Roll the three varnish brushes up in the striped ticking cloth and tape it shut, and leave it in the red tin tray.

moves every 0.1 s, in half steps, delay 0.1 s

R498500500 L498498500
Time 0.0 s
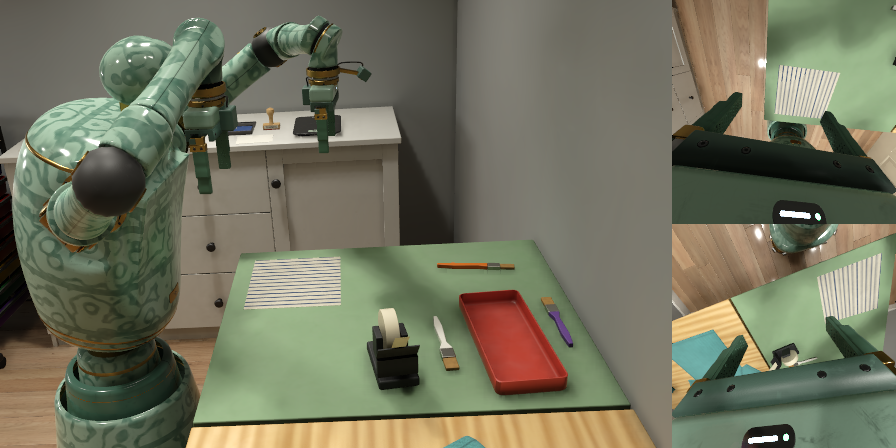C524 R447601527499600501510500599110e424578465 L492616609499600500490500401110e461573673

B500500504
B501500513
B502500525
R500498502 B502500538
L500500502 B503500550
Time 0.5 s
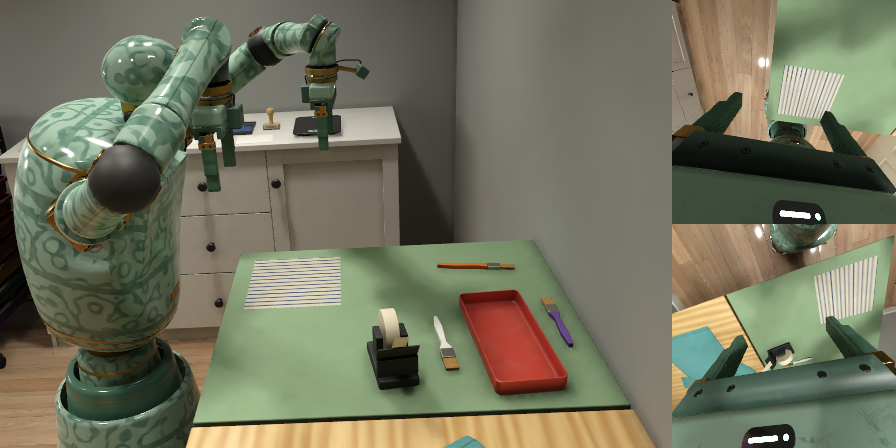C524 R449601530499600501507499600110e429579468 L492616614499600500493500400110e458573676

B504501560
B504501567
B504501573
B504500577
B505500579
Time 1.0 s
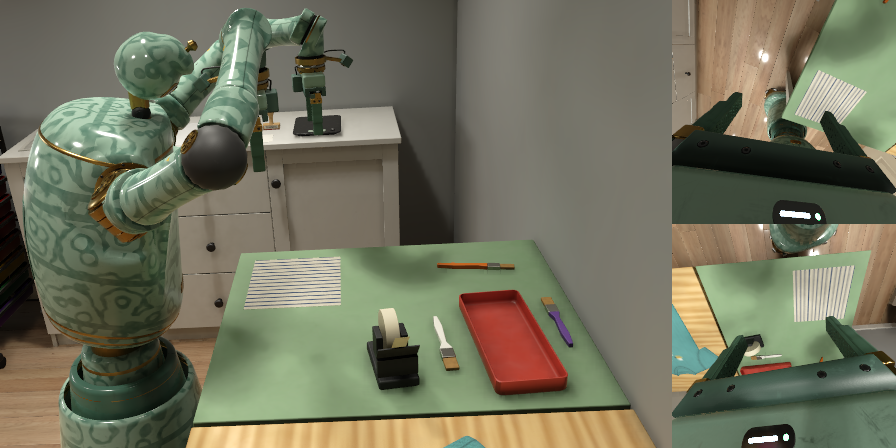C524 R462601550499600500484500599110e456579485 L485616642499600500516500401110e438573695

B505501578
B505501574
B504501568
B503500559
B503500550
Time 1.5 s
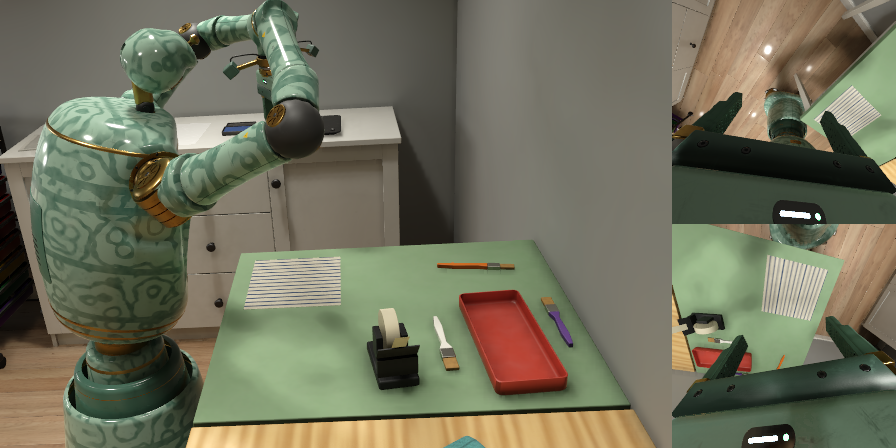C524 R471601581499600500456500590110e483578515 L466616675499600500544500410110e408573711

B503500540
B502500527
B501500514
hold
hold
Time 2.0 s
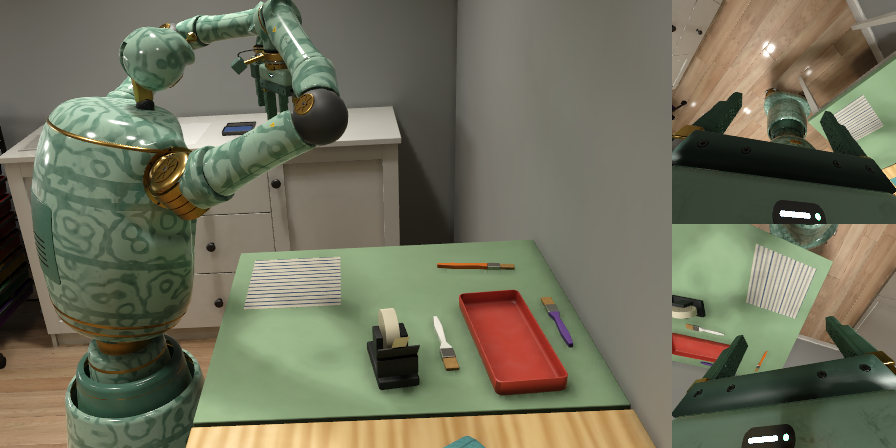C524 R472601593499600500446500584110e493578531 L457616686499600500554500416110e392573716

hold
hold
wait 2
R500506500 L500506500
R502522502e502514498 L502524502e498504498
R502538502500500502500e504528498 L502540502e498514498
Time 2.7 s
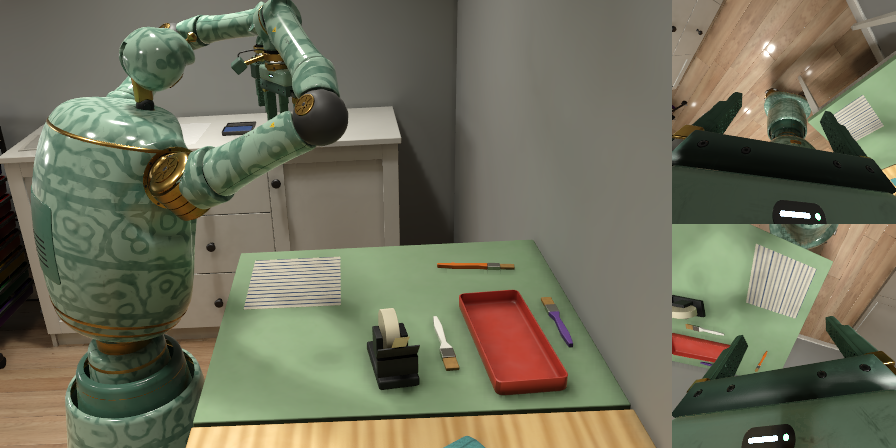C524 R472602592499600500446500584110e493579530 L457616686499600500553500416110e393573716

R504546502e510540502 L502548500498500502500e502532506
R500542500500500500500e512542504 L500542500e510550518
R494530498e510534506 L496528498500500498500e508548518
R492512496500500498500 L494510498502500498500
L496496498
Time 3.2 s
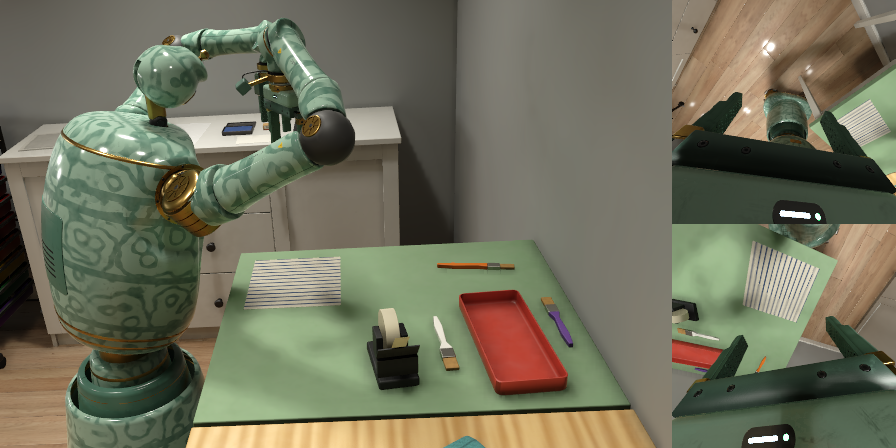C524 R473613593499600500446500584110e495588531 L458627686499600499553500416110e394583718

hold
hold
hold
R512506494500506500500 L494510512500514500481
R528514483500514498500 L486520526500530498460
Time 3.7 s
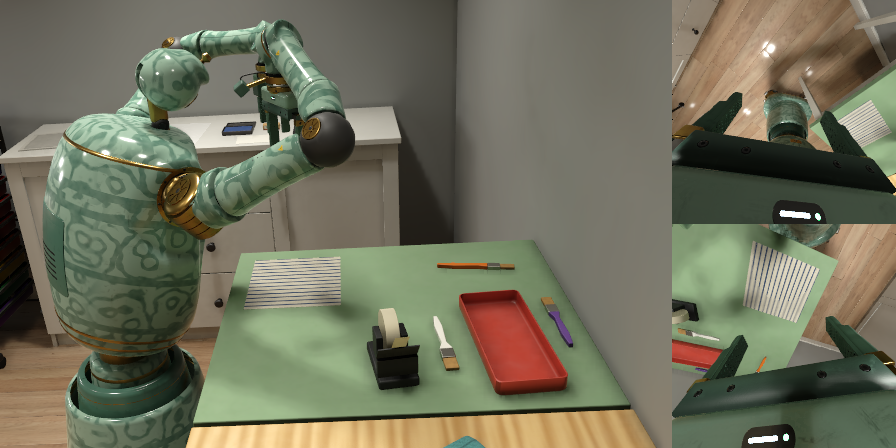C524 R472613592499600500446500584110e495588531 L457627686499600500553500415110e394583718

R552526473500526494500 L479534544500550498460
R573536465502536492492 L475542556502566500460
R585542456502544492500 L477538550502560500460
R591544452502548490486 L483526534502540500488
R595546450502548488500 L490512518500520500500
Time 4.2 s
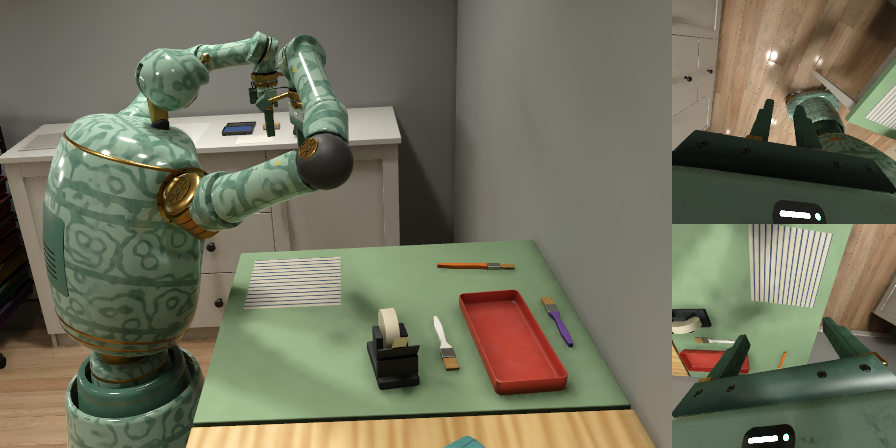C524 R487620585503600500470501595102e494596520 L452635697500600500512500401028e388595727

R597546450504548488493 L496504506500508502500
R595546452504548490500
R595546452504548490492
R595546454506548488500
R595548452508548488492
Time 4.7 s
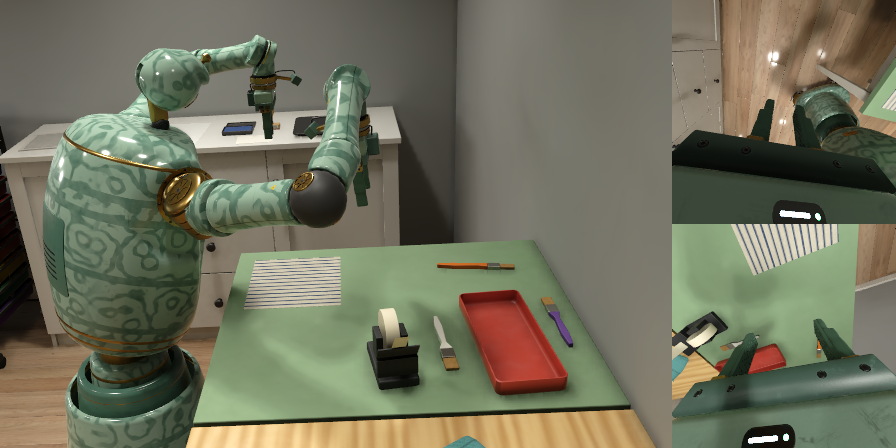C524 R512632573512599500513498599079e490607508 L451637699500600500502500400027e387597729

R597546452508548488500
R595546452508548490492
R595546452510548490500
R595546452510548488493
R595544452510548488500
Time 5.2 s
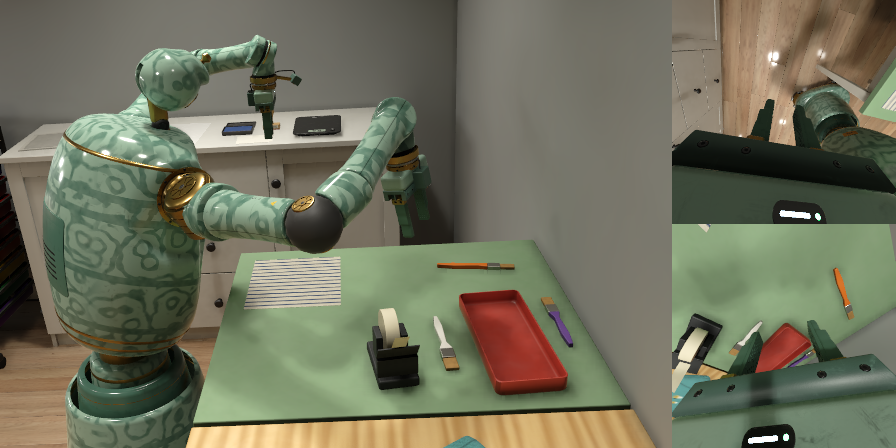C524 R538645561520598501554489584063e489615504 L451637699500600500502500400027e387597729

R595544454512546488492
R597546454514546488500
R597546452514548488493
R597544452514546488500
R595544454514546488495
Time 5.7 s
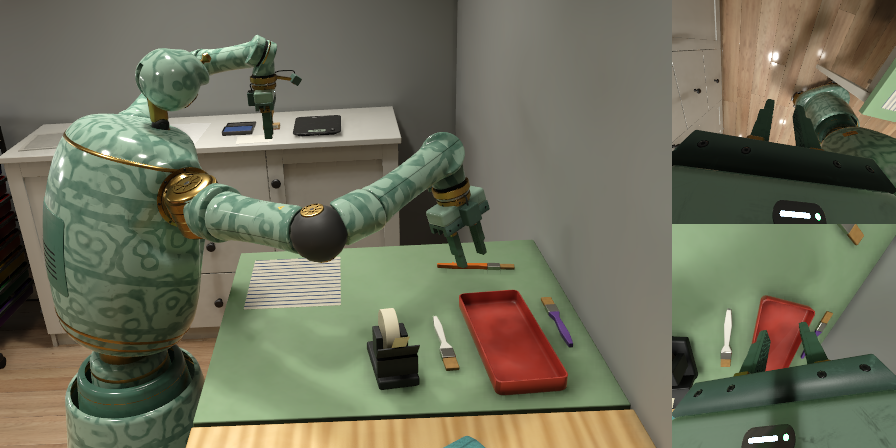C524 R563658549528596500582476552041e491619505 L451637699500600500503500400027e387597729

R593542456516544488500
R589540458516542488500
R581536460514538490500
R567528467512532492500
R550520477508524492500
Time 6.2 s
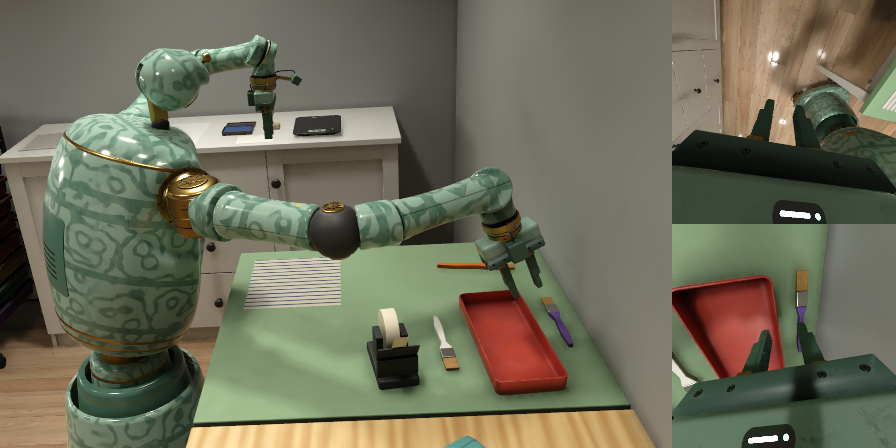C524 R587669537535594501593465514036e498623515 L451637699500600500503500400027e387597729

R534512485506514494500
R516504494504506496500
hold
R500498500
hold
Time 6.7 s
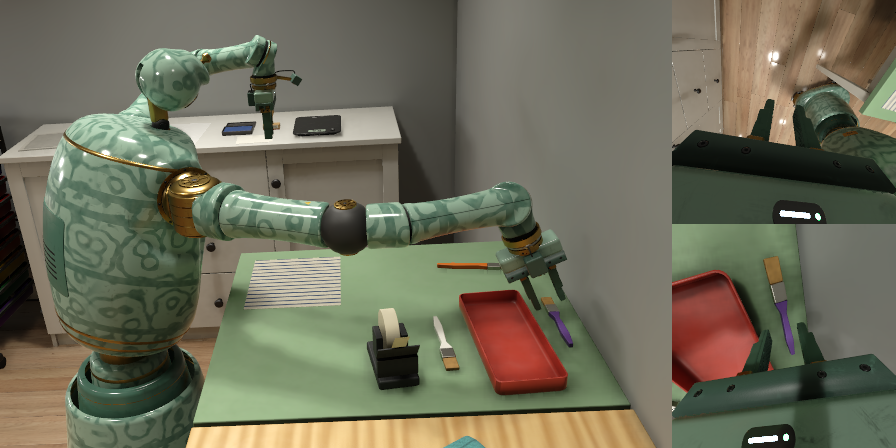C524 R594673534538592501592462501036e501625521 L451637699500600500503500400027e387597729

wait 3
R498496500
L498498498
hold
L498498500
hold
B501499500
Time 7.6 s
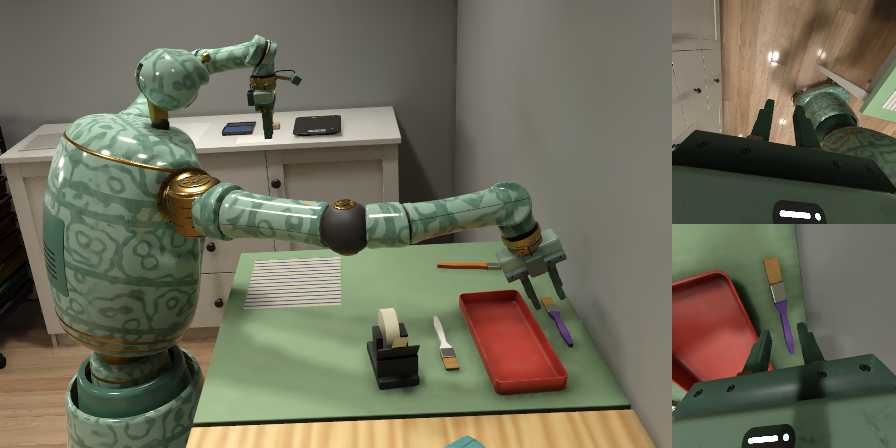C524 R594673534539592501592461501036e501625521 L451637699500600500502500400027e387597729

B505498500
B509496500
B511494500
B510495500
B506497500
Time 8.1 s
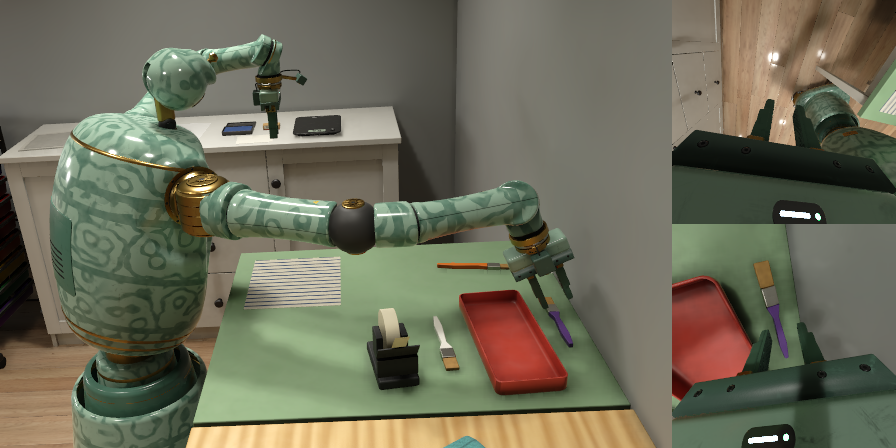C524 R599673534539592501592461501036e505625522 L455637699500600500503500400027e390597729

hold
hold
hold
hold
hold
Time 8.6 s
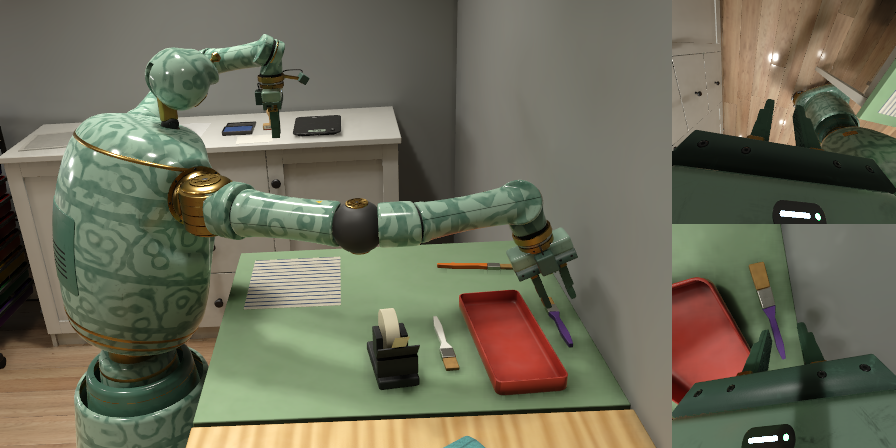C524 R599673534539592501592461501036e506625522 L456637699500600500503500400027e392597729

hold
R496512502500502506495
R496528504500502512487
R498542506498502514500
R498544504498502514500
R500534502
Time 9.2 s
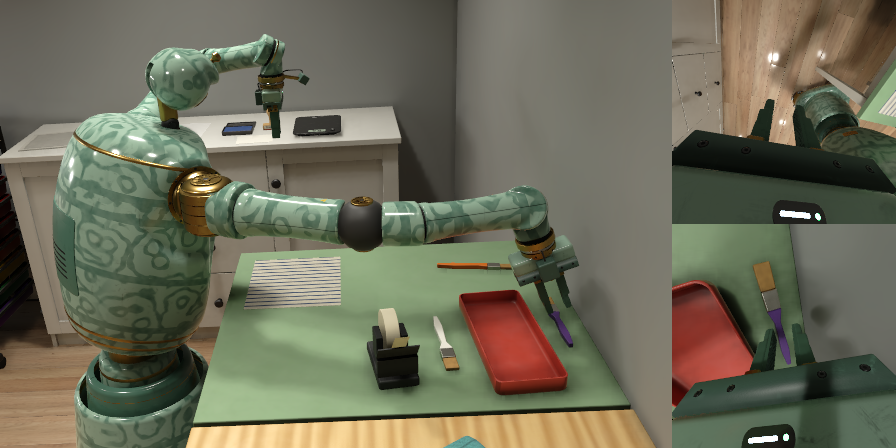C524 R599678535532595500595468500023e509626527 L456637700500600500503500400027e392597729

R502520500
R502508500
R500502500
hold
R500500500500500500477
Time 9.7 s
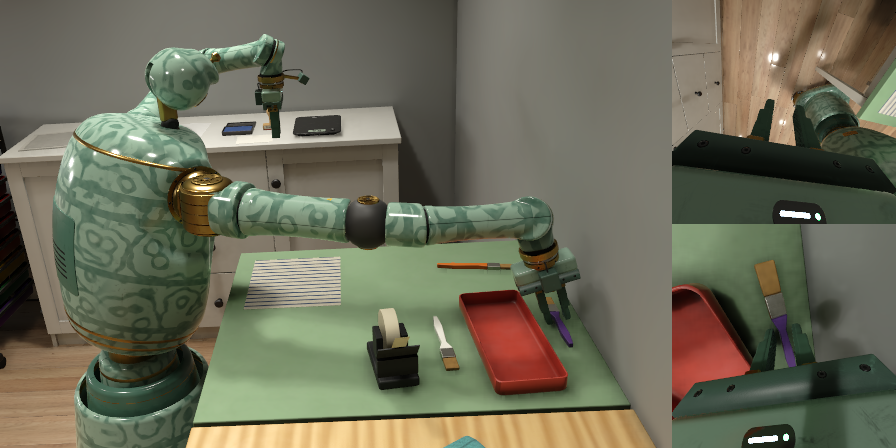C524 R599683536529596500596471499023e511628533 L456637699500600500502500400027e392597729

hold
hold
hold
hold
hold
R498490502500502500500
